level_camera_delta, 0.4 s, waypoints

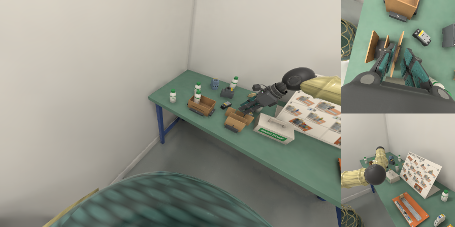R 415 441 454, -32 91 25, 62 0 79, 26. Base. Camera 557, 0 73 68, 100 0 0

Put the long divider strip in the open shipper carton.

R500542500500500500500 B500500500
